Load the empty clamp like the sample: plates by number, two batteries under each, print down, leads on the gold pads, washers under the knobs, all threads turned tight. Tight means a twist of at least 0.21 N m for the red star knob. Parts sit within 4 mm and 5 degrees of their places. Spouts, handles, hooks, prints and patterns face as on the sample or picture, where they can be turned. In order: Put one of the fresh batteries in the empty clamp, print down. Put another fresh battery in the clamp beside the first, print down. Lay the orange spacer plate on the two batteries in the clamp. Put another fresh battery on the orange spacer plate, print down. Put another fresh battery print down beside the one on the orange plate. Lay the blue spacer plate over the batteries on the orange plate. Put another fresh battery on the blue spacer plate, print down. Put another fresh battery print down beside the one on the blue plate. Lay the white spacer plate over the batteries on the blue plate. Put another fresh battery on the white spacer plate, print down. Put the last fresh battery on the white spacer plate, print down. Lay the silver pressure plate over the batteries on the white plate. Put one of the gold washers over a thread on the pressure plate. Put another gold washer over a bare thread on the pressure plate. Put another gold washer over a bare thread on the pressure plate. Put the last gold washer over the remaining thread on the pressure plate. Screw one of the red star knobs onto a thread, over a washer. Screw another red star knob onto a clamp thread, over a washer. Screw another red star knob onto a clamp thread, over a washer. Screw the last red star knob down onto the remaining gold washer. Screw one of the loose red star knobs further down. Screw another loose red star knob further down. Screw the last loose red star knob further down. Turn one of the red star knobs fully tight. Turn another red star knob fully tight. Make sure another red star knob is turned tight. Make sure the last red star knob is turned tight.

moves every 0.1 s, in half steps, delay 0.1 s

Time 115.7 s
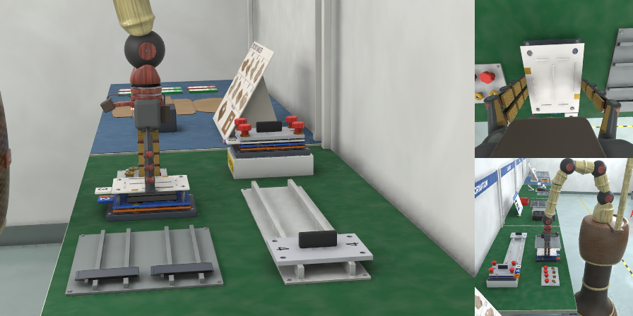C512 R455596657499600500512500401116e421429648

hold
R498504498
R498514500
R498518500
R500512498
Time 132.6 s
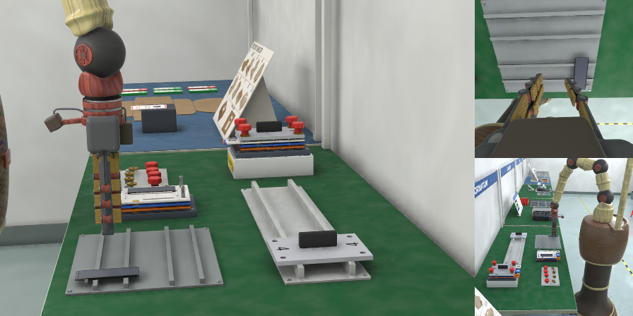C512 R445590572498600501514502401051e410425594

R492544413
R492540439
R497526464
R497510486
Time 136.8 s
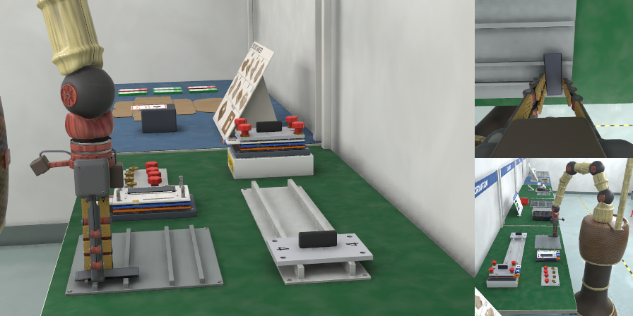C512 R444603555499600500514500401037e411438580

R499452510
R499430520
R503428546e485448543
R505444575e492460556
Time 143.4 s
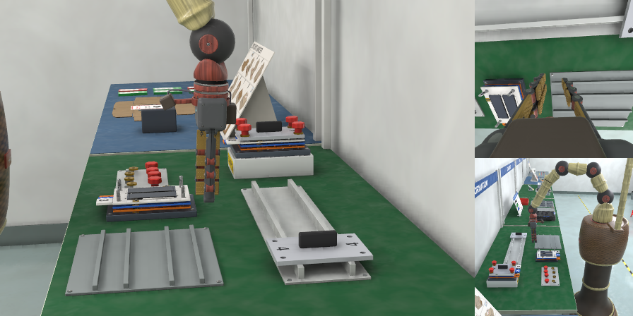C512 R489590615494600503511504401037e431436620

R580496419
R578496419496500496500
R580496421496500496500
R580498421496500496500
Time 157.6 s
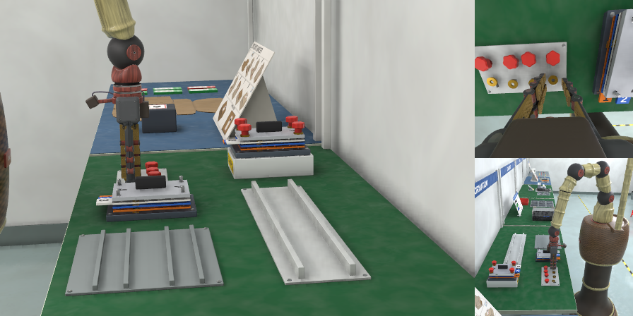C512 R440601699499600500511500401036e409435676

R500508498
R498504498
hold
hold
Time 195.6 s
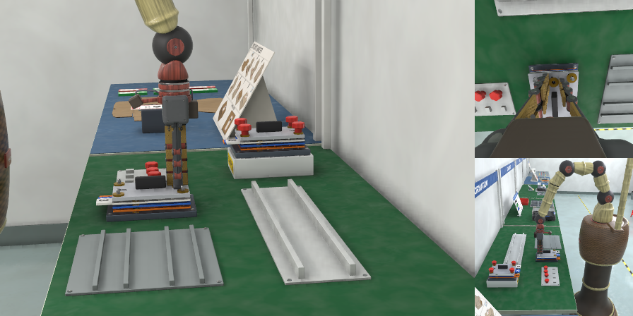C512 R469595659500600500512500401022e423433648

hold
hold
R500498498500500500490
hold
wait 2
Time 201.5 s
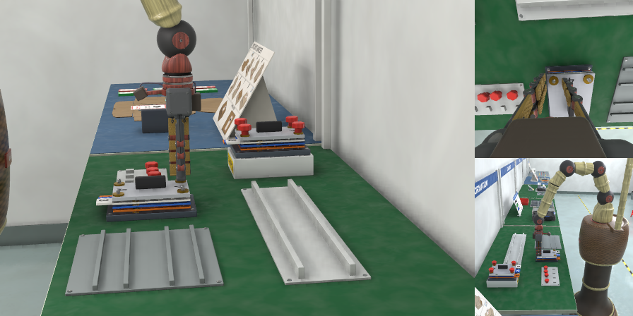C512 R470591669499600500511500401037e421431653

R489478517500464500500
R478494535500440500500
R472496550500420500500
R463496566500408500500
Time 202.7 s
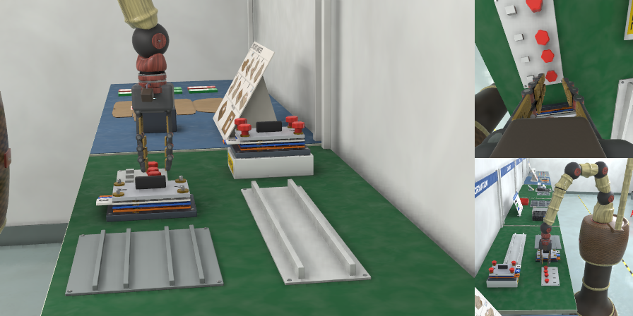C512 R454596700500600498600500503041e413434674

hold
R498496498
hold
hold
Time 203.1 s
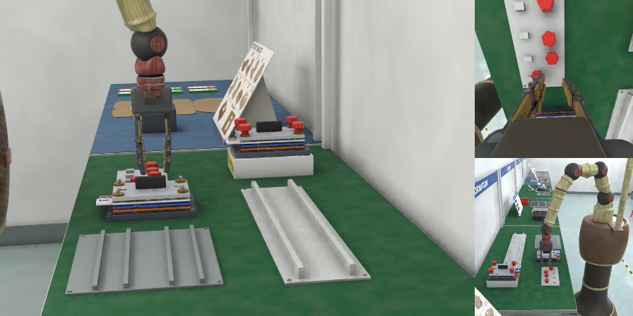C512 R453596700500600499599500510041e413434674

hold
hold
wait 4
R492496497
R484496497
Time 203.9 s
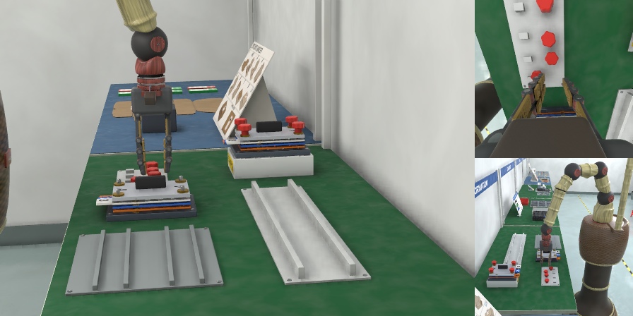C512 R454597700500600499599500510041e413434674

R470496496
R460496495
R462496493
R472496494
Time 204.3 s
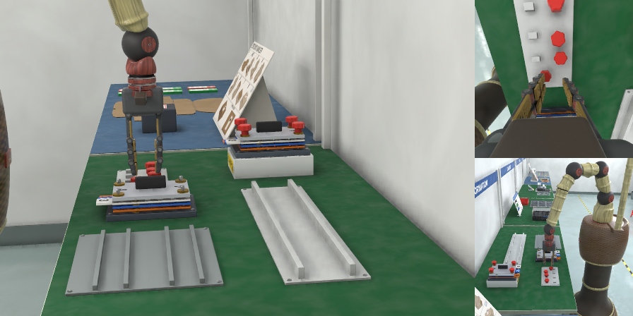C512 R447596700500600499599500510041e411433675

R484498495
hold
hold
hold
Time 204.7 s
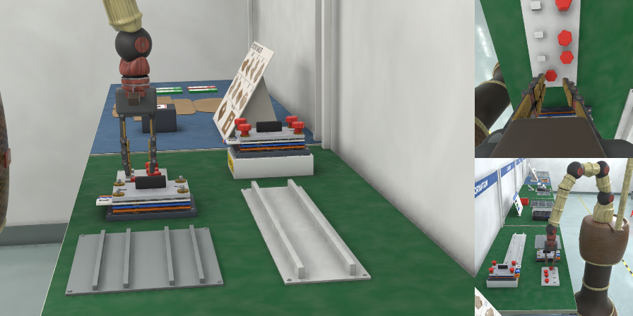C512 R445597699500600499599500510041e410432675

hold
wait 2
R496496500
R496496502500498500500
R492496505
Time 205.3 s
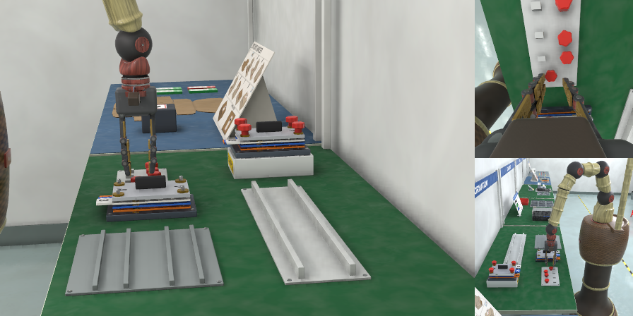C512 R445597700500600499599500510041e410432675

R489496509500496500500
R487496507
R492496505
hold
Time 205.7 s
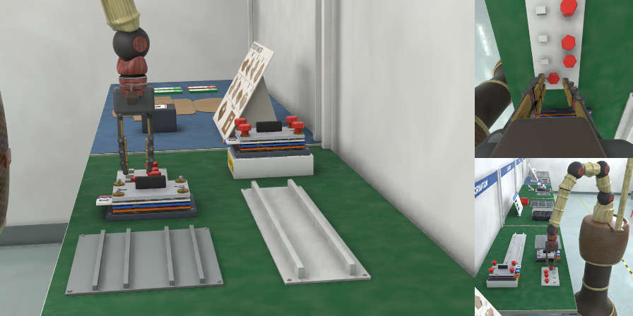C512 R443596701500600499599500512041e409432676

hold
hold
hold
R496498498500498498500
hold
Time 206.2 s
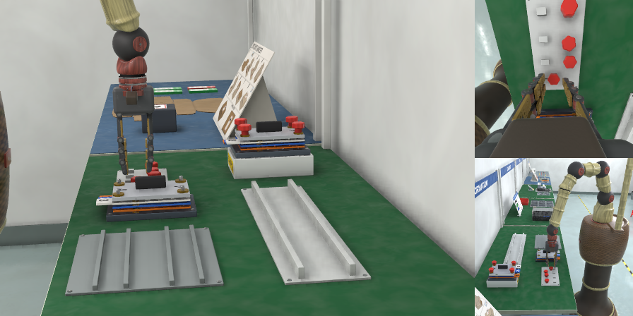C512 R443596702500600499599500512041e408432676

hold
hold
R500496498
hold
hold
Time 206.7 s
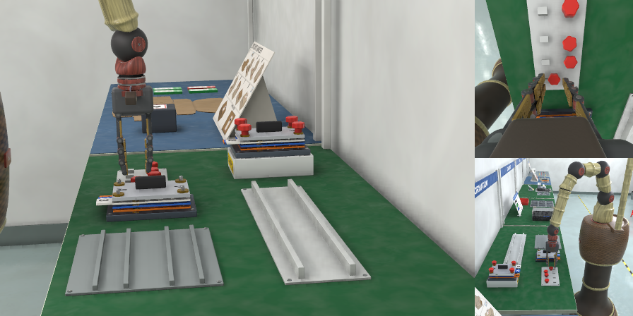C512 R443597702501600499599500513041e408432677

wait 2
R498506498500502500500
R498516498
R498522498500502500500
R500518498502502500500
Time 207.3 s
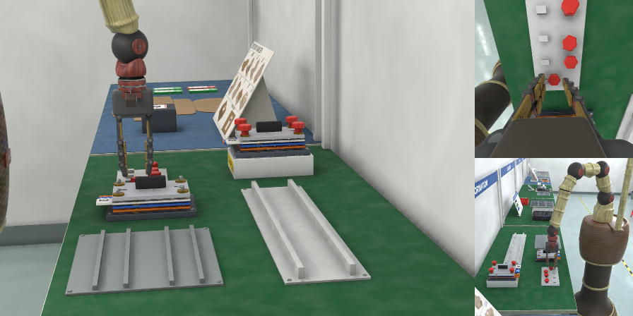C512 R443599702500600499599500512041e409434677

R500512498
R500504498
R498500498
hold
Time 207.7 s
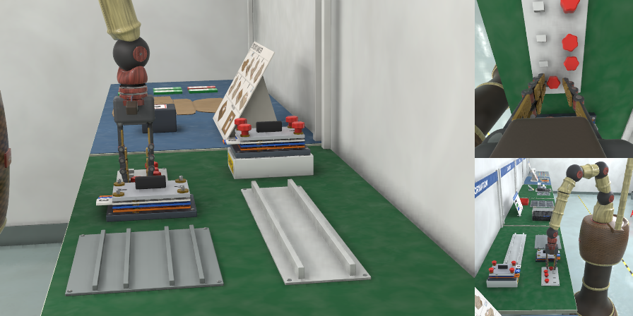C512 R443602702500600499599500511041e410436678

R498496498500500500480
hold
hold
R498498498
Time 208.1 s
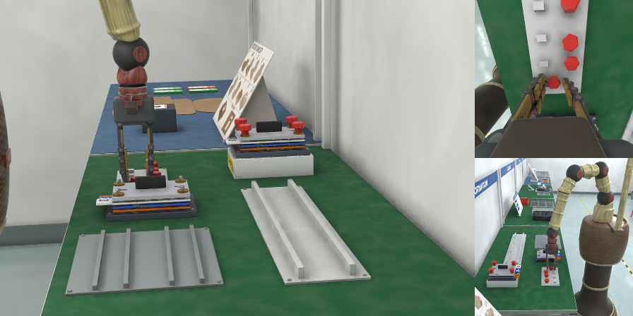C512 R443602702500600499599500511041e410436678

hold
hold
hold
hold
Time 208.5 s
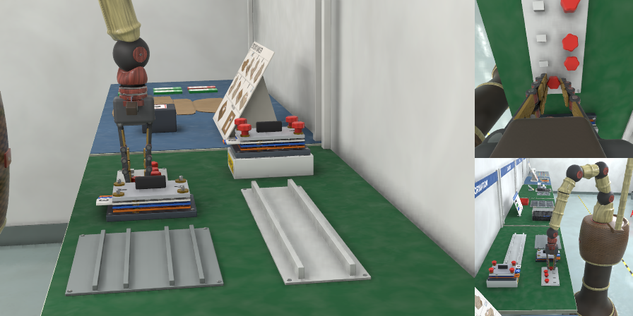C512 R443602702500600499599500511030e410437678

hold
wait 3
R498488498
R498476498
R498450498e481472489
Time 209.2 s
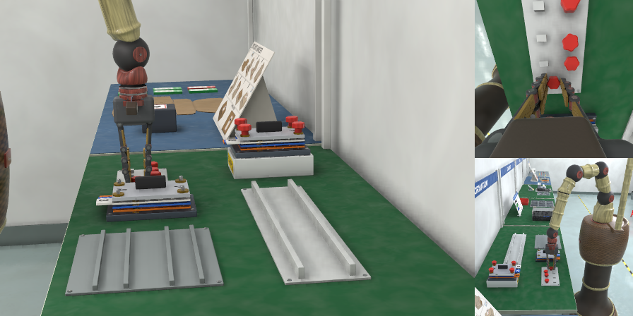C512 R443602702500600499599500511029e410436678

R498428496500494500500e471456480
R497422486500478500500
R494434472500458500500
R492462449498434500500
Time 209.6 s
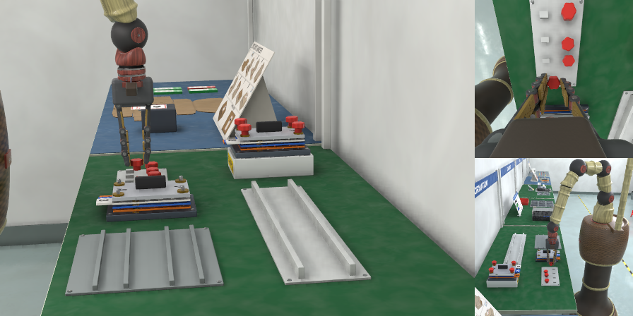C512 R443589701501600500598499518029e405427673

R491482431498416500500
R486496417498406500500
R484498409500402500500
R483496407500402500500
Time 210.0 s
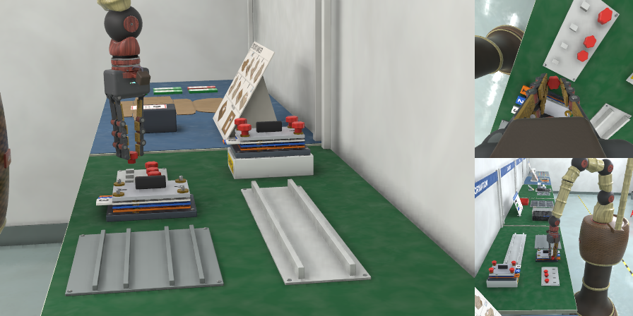C512 R441585688501600500575500566029e403421665

R484496411498402500500
R487496425498408498500
R488498443498420500500
R492500465498446500500
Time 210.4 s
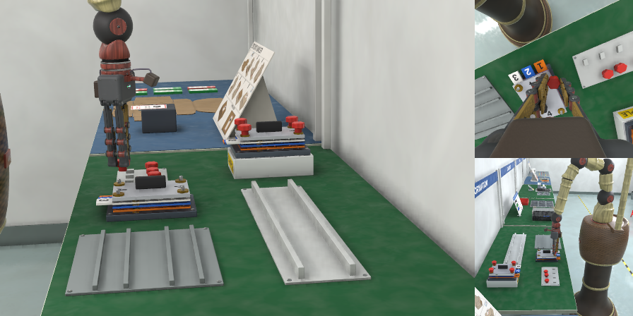C512 R438585671501600501516499599029e404418655

R495504482498468500500
R499504492
R498504496
hold
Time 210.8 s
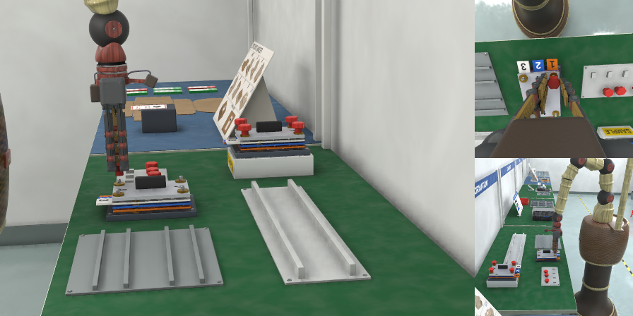C512 R438586666501600500489500599029e405418653

hold
hold
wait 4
R498500498
R498504498
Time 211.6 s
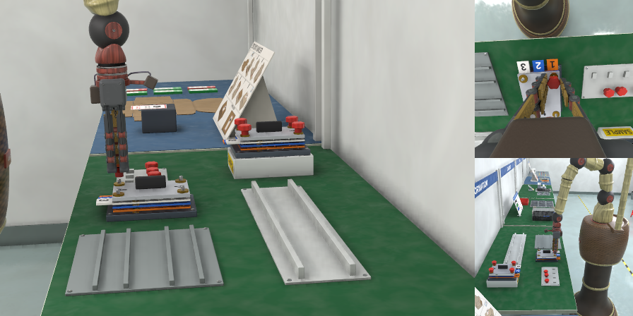C512 R438586666501600500489500599029e405419653

R498506498
R498506498
R498504498
R498502498
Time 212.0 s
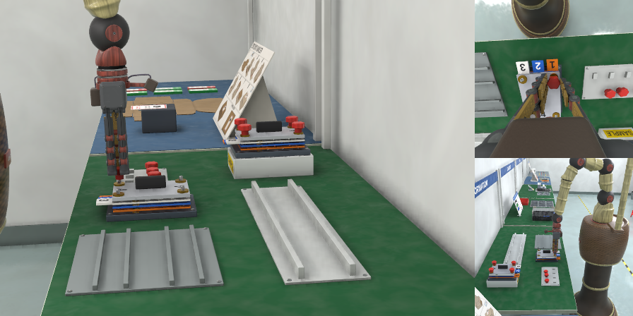C512 R438588666501600500489500599029e406420653

hold
hold
hold
R498500498
R498504498
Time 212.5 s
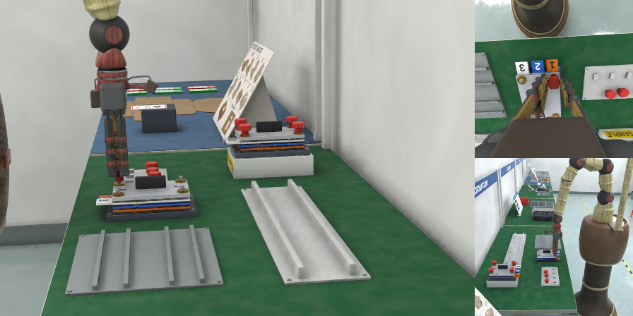C512 R438589666501600500489500599029e407420654

R498504498
R498502496
hold
hold
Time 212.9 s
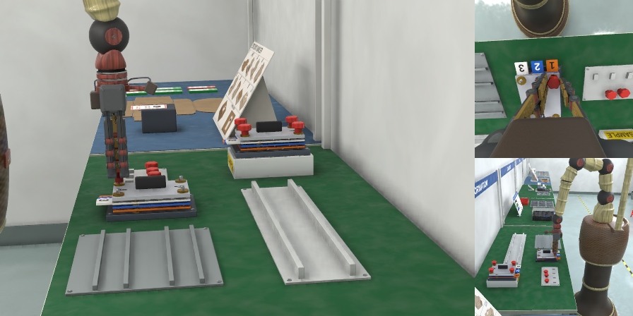C512 R437589666501600500489500599029e407421654

R498502496500546500500
R498502496500592500500
R498502496500614500500
R498502496500616500500
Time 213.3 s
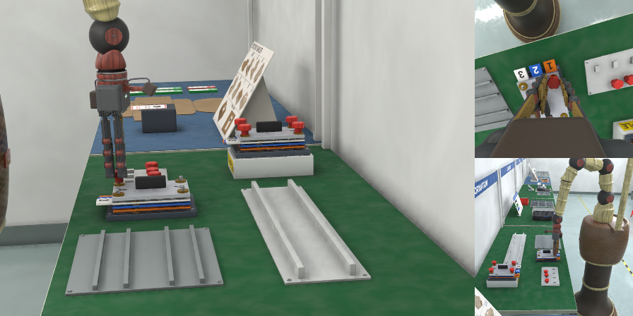C512 R437589666501600500519500598029e407421654

R498502496500618500500
R498500496500618500500
R498500496500618500500
R498500496500618500500
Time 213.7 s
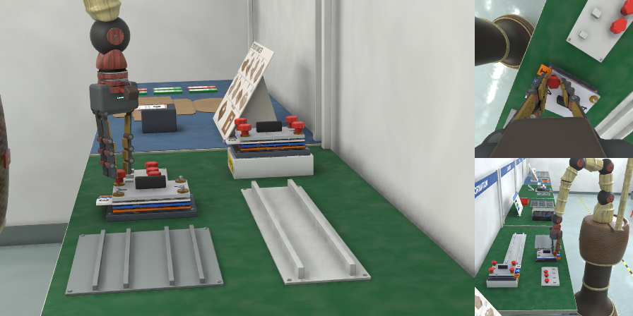C512 R438589666500600499585500553029e406422654

R498500496500618500500
R496500496500618500500
R496500496500618500500
R496500496500618500500
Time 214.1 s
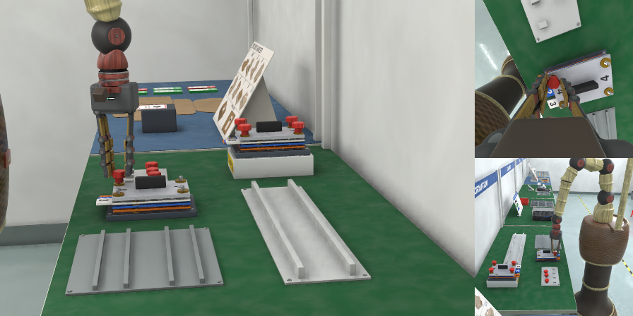C512 R438589666500600499596500473029e406422654

R496500496500618500500
R496500496500618500500
R496500498500618500500
R496500498500618500500
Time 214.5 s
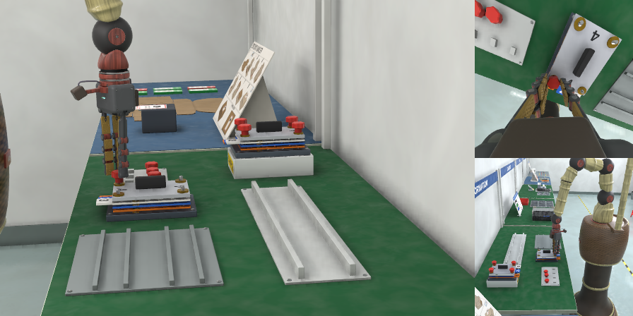C512 R438590666499600499546500411029e406422653

R496500498500618500500
R496500498500618500500
R498500498500618500500
R498500498500618500500
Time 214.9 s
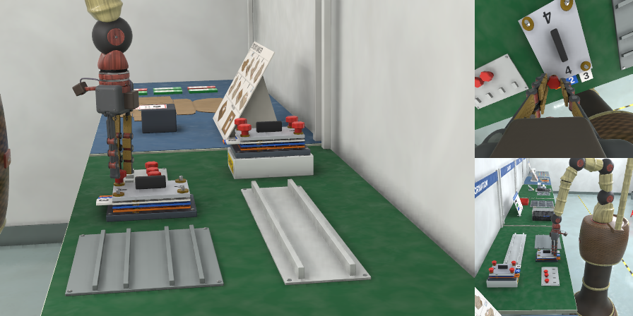C512 R438590666499600500466500406029e407422653

R498500498500618500500
R498500498500618500500
R498500498500618500500
R498500498500618500500
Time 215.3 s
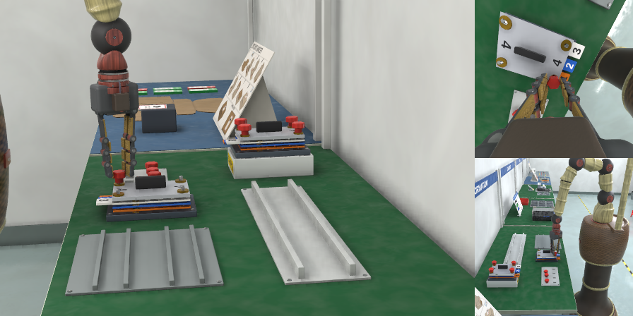C512 R437590666499600501408500462029e407421653

R498500498500618500500
R498500498500616500500
R498500498500616500500
R500500498500610500510
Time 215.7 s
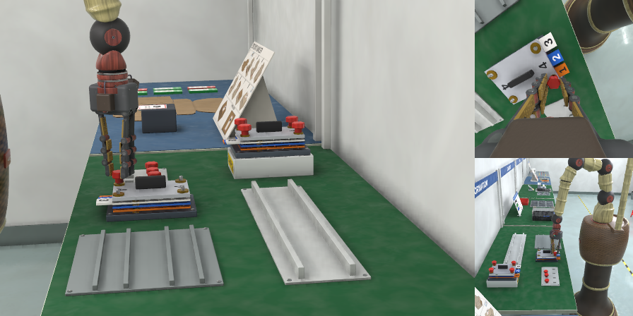C512 R437590666500600501409500542029e409421654

R500498498500570500508
hold
hold
hold
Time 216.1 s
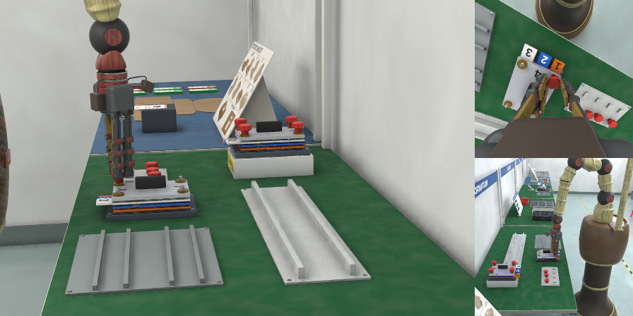C512 R437590666501600500441500581030e409421654

R496496498
hold
hold
hold
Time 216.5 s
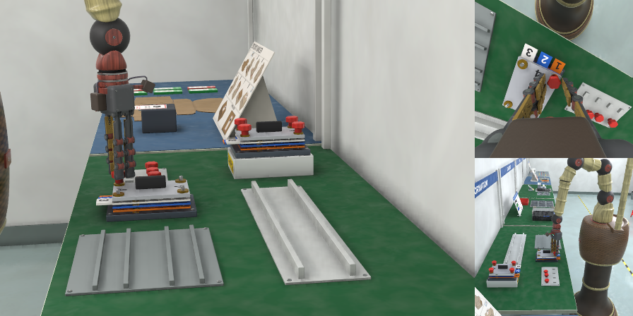C512 R438590666501600500441500581037e409421654

hold
R498498498500454500500
R498498498500408500500
R498496498500386500500
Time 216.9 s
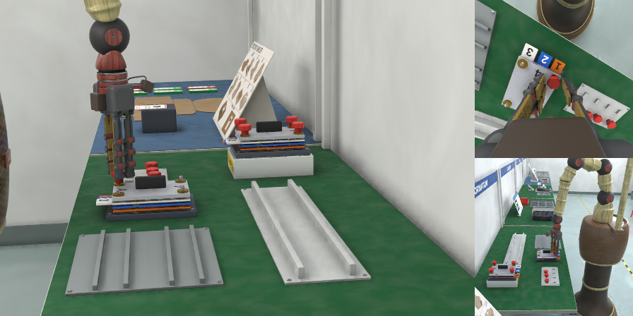C512 R437590666501600500433500574037e409421654

R498496498500384500500
R498496498500384500500
R498498498500384500500
R500496498502384500500
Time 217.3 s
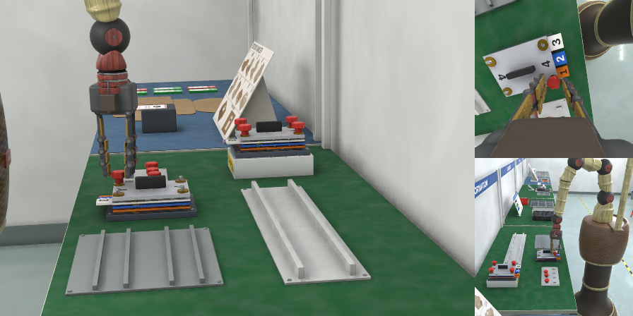C512 R437590666500600500400500502037e409421654

R500496498502384500500
R500496498500384500500
R496498498500382500500
R496498498500382500500
